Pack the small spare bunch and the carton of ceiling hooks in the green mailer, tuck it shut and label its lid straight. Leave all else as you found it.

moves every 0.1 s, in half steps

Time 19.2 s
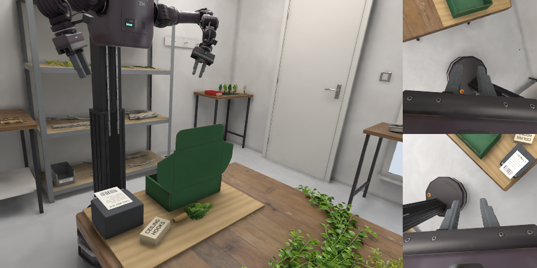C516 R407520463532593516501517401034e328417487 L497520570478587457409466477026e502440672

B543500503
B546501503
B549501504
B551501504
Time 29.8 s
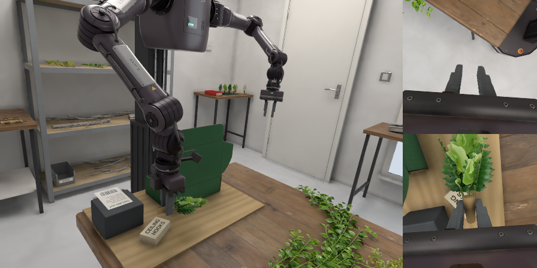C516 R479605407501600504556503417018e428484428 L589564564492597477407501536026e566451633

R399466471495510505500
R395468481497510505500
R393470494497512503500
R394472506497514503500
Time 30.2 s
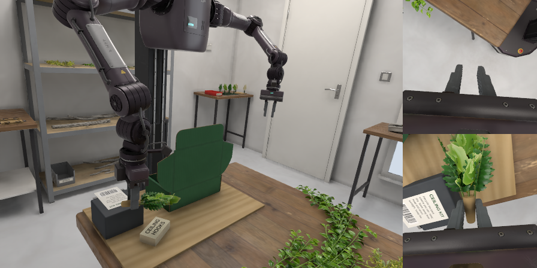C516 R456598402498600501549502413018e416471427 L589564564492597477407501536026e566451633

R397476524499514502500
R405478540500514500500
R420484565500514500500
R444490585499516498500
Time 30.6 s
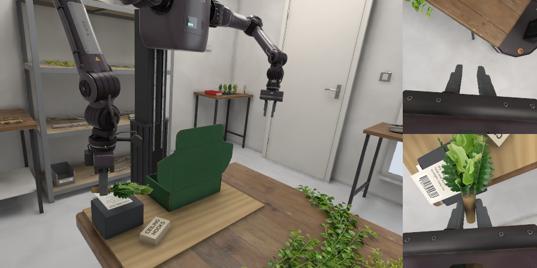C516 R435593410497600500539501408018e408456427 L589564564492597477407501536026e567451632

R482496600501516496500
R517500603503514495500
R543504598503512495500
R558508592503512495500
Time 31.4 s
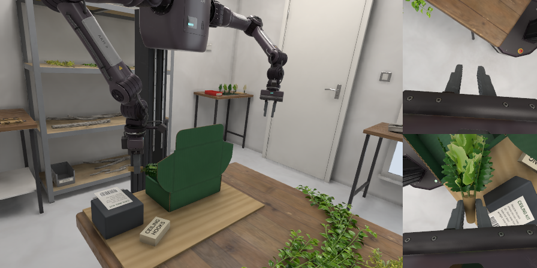C516 R453596451504600503520503402018e408465429 L589564564492597477407501536026e567451632

R583514571502508493500e525568510
R583514569501510496500
R582516567501510496500
R581518563501508496500
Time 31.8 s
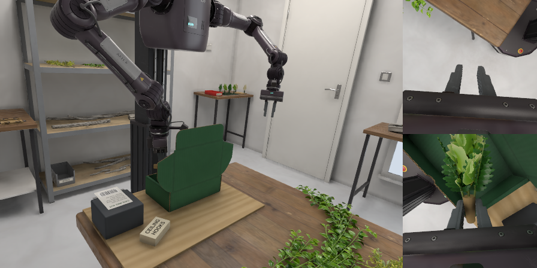C516 R472599466508600504513503401018e414481432 L589564564492597477407501536026e567451632

R568514554501506496500
R552510540501506498500
R529506521
hold
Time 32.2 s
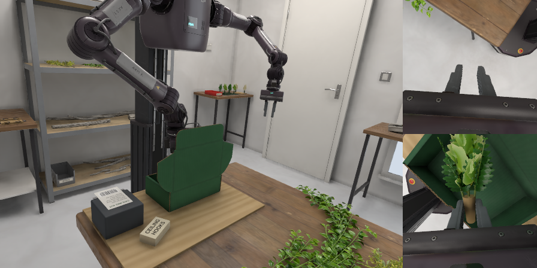C516 R484602476510599504509504400018e420492437 L589564564492597477407501536026e567451632

R496500499499500498500
hold
hold
R498516499
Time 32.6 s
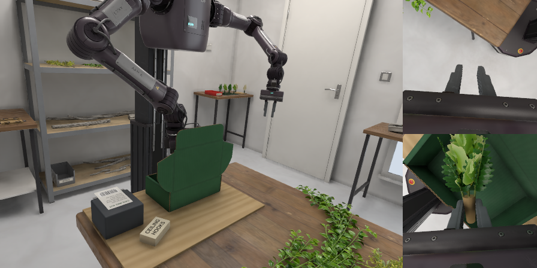C516 R484602475510599504509503400018e420492437 L589564564492597477407501536026e567451632

R499536498
R500550500
R498558501
R496552501
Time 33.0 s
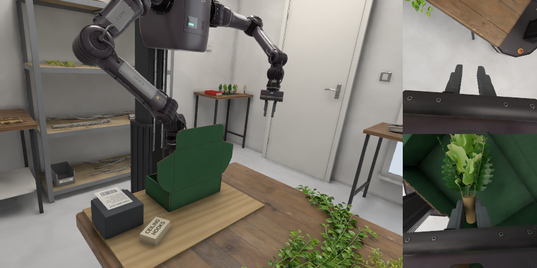C516 R484613475510599504509503400018e422497440 L589564564492597477407501536026e567451632

R498540501
R498530501e516514506
R498526501
R500522500
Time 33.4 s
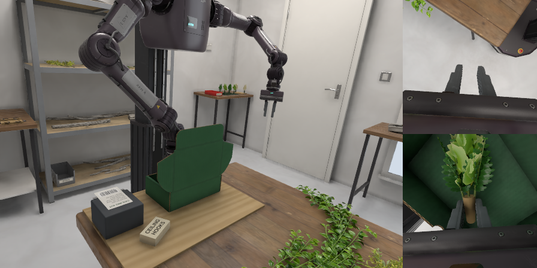C516 R484620475510599504509503400018e425501442 L589564564492597477407501536026e567451632

R498520501500500500509
R496512499
R498504501
hold
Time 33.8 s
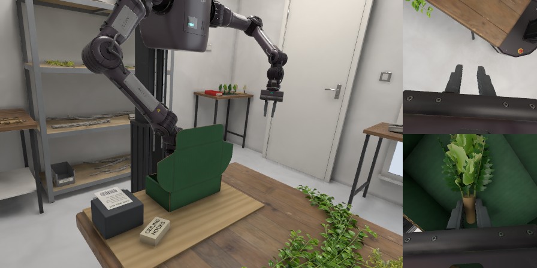C516 R484624475510599504509503400018e426502444 L589564564492597477407501536026e567451632

R498498501
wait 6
R498500499
hold
R498500501
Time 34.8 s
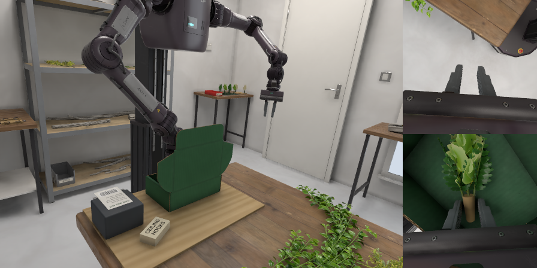C516 R484624475510599504509503400027e426502444 L589564564492597477407501536026e567451632

R498500501
R498496501
R498474501
R498446501500500500540
R498420501500500500540
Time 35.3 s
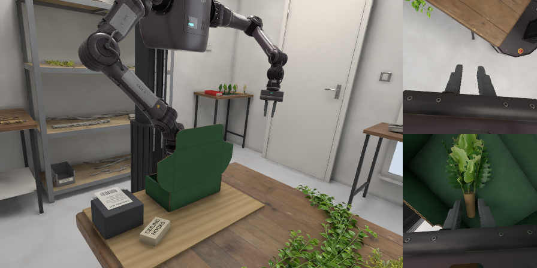C516 R483618475510599504509503400027e424499441 L589564564492597477407501536026e567451632

R495404495500500500540
R475410478500506500540
R457426456502510501540
R442452437502514501540
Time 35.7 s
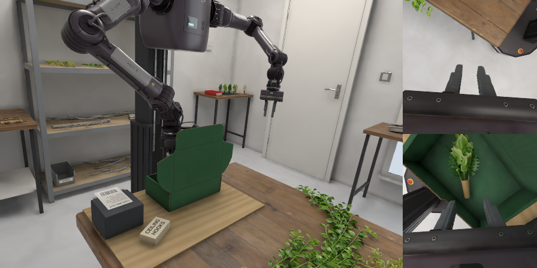C516 R479598470510599504505504400054e416486434 L589564564492597477407501536026e567451632

R434474423502516501540
R433488414502516499540
R438494409500514500526
R444498407500512500500
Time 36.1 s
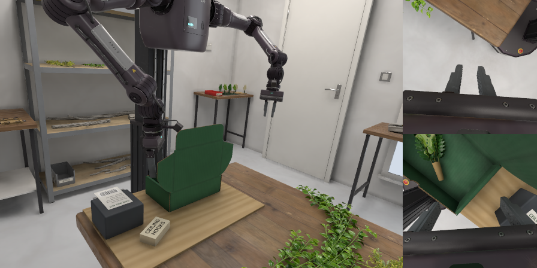C516 R465595452510599504493505400109e410469429 L589564564492597477407501536026e567451632

R453500403499512498500
R462500398499510496500
R470502398499508496500
R484506396497510497500
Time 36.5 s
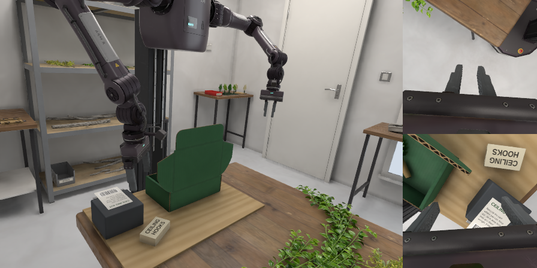C516 R457595429512599503485505401109e409461428 L589564564492597477407501536026e567451632

R501510396497510495500
R523520403496512493500
R544530416495516491500
R563544448494518491500e533568506
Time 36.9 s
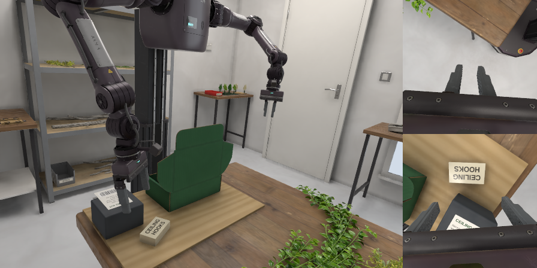C516 R460598409517599500477503403109e411469428 L589564564492597477407501536026e567451632

R568556484492518492500e538572510
R555552512492514492500
R532538527495510495500
R513520519
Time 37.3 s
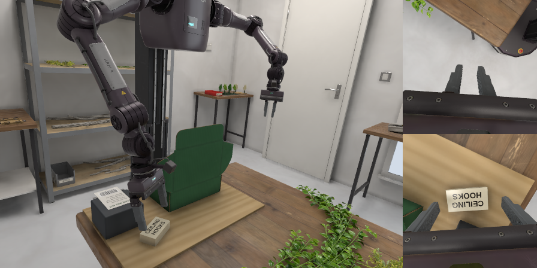C516 R474611407523597492465501406109e417482431 L589564564492597477407501536026e567450632

hold
R499498502498500501500
hold
hold
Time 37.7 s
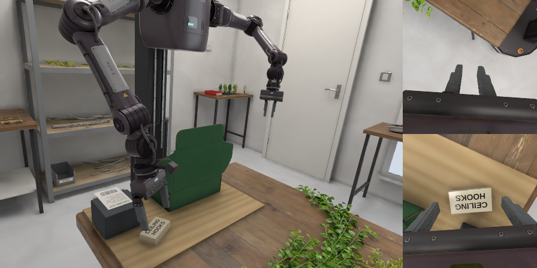C516 R474611408522597491465500406109e417482431 L589564564492597477407501536026e567451632

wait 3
R499498502
hold
hold
R502518499500498500500
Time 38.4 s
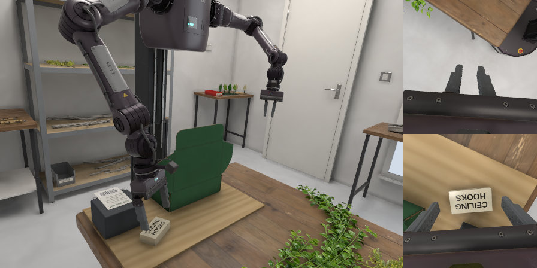C516 R474611408522597491465500406109e417482431 L589564564492597477407501536026e567451632

R504536499
R502540499500498500500
R500536500
R500532500
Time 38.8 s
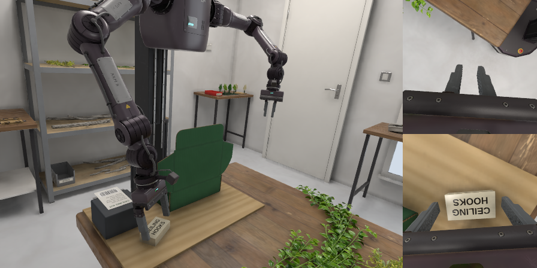C516 R475620408523597492466500406109e422489434 L589564564492597477407501536026e567451632

R498528501
R499516502
hold
hold
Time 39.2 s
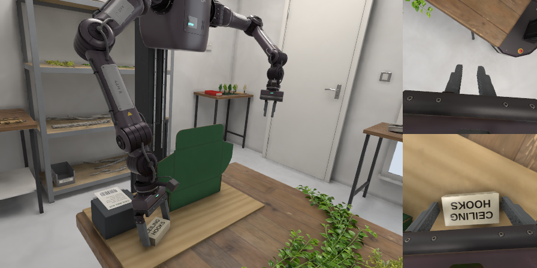C516 R475624408523597492466500406109e424493436 L589564564492597477407501536026e567450632

R498498501500500500497
hold
hold
R498498501499500498497
hold
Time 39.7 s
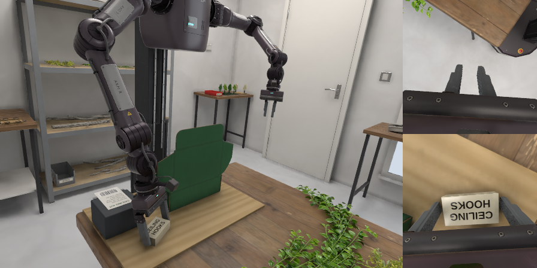C516 R475624408523597492466500406103e424493436 L589564564492597477407501536026e567451632

R498500501500500500497
hold
R501498502500500500497
hold
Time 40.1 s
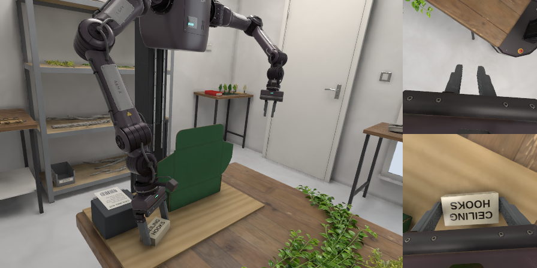C516 R475624408523597492466500406097e424493436 L589564564492597477407501536026e567451632

R498498501500500500497
hold
R498498501500500500497
hold
